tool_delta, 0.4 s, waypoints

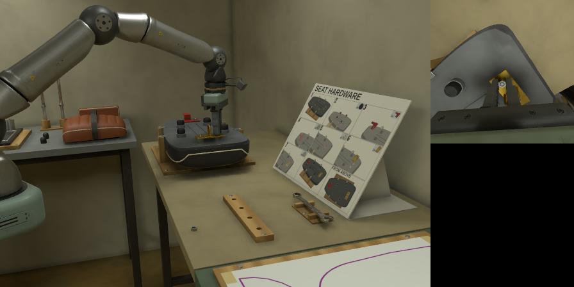R -4 287 1305, 0 100 0, -30 0 -95, 13. Base. Camera 418, -1 25 97, 100 4 0

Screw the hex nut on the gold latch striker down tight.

R501500500500500504514 B500500500
